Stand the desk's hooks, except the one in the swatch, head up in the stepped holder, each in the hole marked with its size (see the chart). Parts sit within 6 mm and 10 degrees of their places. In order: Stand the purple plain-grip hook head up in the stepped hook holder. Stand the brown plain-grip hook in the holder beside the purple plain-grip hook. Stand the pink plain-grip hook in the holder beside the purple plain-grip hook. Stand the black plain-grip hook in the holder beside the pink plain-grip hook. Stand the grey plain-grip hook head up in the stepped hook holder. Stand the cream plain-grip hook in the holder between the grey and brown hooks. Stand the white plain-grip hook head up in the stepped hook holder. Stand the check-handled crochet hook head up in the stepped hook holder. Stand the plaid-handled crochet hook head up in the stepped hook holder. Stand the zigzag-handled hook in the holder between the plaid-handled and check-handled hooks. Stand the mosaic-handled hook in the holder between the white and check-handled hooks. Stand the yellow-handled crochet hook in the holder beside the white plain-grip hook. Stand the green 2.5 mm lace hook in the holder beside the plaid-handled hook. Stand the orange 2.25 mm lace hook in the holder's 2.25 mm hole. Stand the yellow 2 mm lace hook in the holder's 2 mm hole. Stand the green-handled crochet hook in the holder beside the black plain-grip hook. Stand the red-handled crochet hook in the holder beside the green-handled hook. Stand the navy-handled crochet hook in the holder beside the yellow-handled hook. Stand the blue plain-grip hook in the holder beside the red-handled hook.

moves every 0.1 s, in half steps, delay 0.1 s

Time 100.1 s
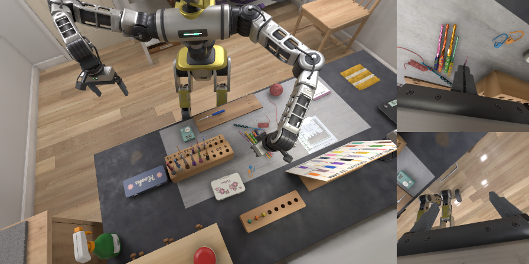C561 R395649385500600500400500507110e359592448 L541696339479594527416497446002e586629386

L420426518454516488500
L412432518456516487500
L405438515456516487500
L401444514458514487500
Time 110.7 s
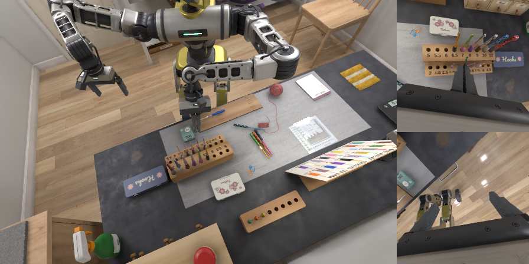C561 R395649385500600500400500507110e359592448 L482662343499584446401492488002e551611371

L402508465444514490500
L422522454444514490500
L453536447457510493500
L480542447474506496500
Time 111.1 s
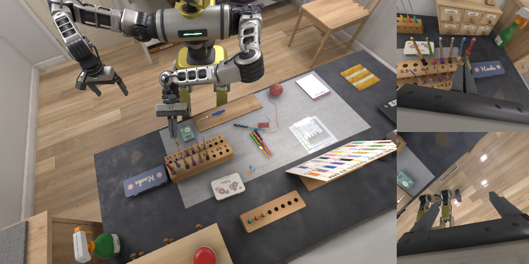C561 R395649385500600500400500507110e360592448 L458663335498553415400498501002e527612371

L498530464489504496500
Le500500500
hold
hold
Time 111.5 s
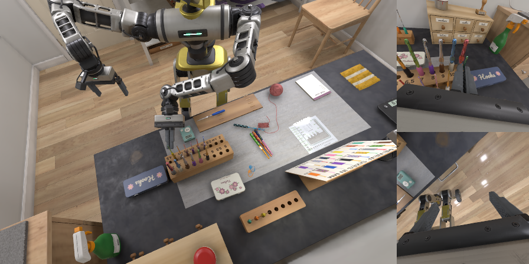C561 R395649385500600500400500507110e359592448 L455669328496543410400500504002e523616371

L502516500500498500500
L502528500
L500536500500498500500
L500536500
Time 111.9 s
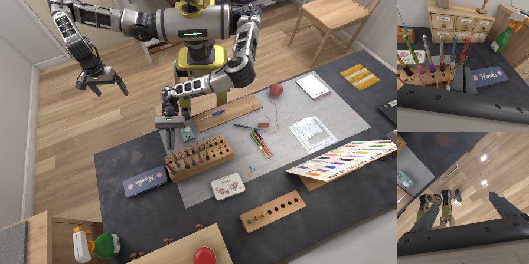C561 R395649385500600500400500507110e359592448 L455671328497542410400500503002e522618371

L502536500
L500534502
L500520500
hold
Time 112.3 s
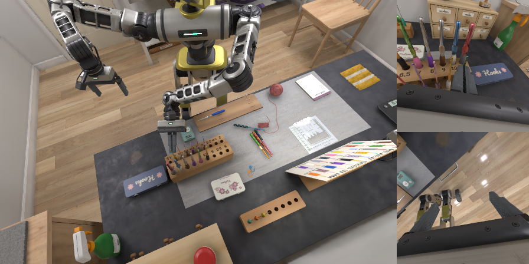C561 R395649385500600500400500507110e359592448 L455679328497543410400500503002e521623371

hold
L500500500500500500500
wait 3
L500500500500500500510
L500500500500500500507
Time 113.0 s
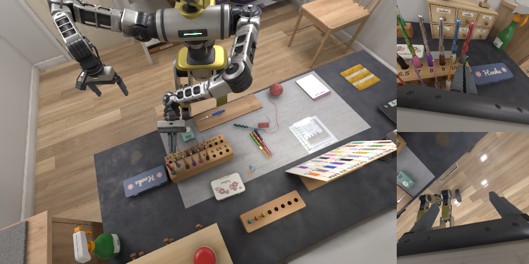C561 R395649385500600500400500507110e359592448 L455679328497542409400500503002e521623371

hold
L501496514502500500500
L503486530
L509452539502500500500
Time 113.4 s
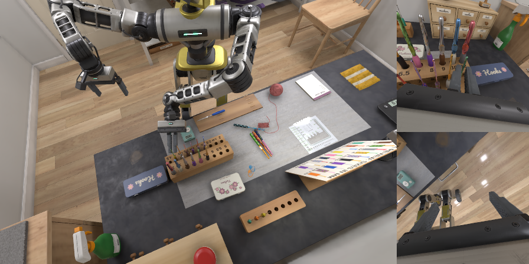C561 R395649385500600500400500507110e359592448 L455679329497542409400500503009e521623371

L518418535502498502500e524444497
Re500500500 L545404516502494500500e546434494
L570410492502494500505e570440494
L592430465502494500500e596450497
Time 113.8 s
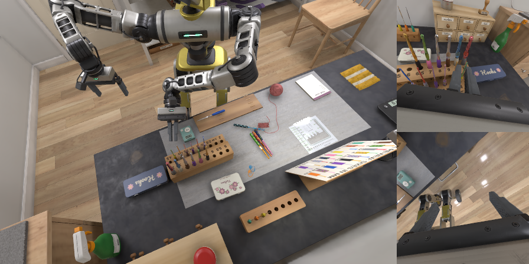C561 R395649385500600500400500507110e360593448 L458667336498543410400500502009e526614371

L603458446504494499500e603468503
L604480433502494500500e605482509
L604494425502494502500e600492514
L601510422e588502517
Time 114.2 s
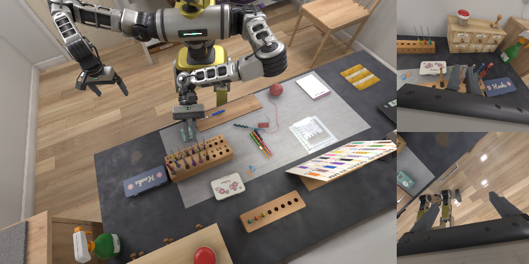C561 R395649385500600500400500507110e359592448 L480654326502545411400500497014e547606371

L596518419502496500500e576508518
L592528418502496500500e559518515
L587534415502496500500e548522514
L583538413500496500500e533524509
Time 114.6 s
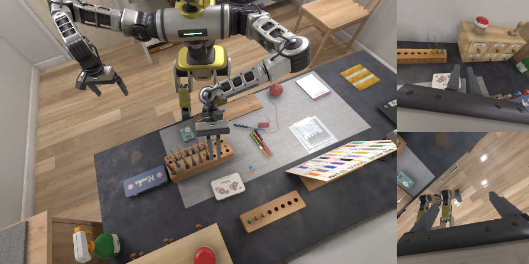C561 R395649385500600500400500507110e359592448 L501657308505547412400500494014e564608374

L578542410500496500500e519530504
L571548408502496500500e503534497
L563552406502496500500e486534491
L547550409
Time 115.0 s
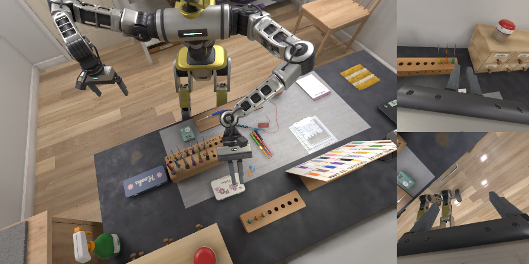C561 R395649385500600500400500507110e359592448 L518667289508548412400500491014e569614376

L530546417500498500500
L515530447
L502512481
hold
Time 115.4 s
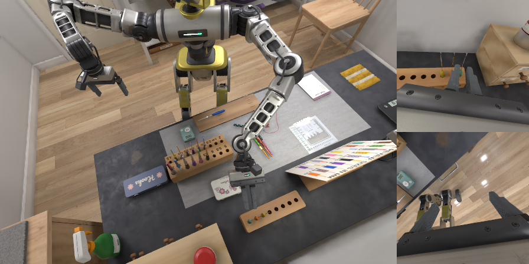C561 R395649385500600500400500507110e359592448 L526676273510548413401501489014e562622373

hold
hold
hold
L498500498
L496500499
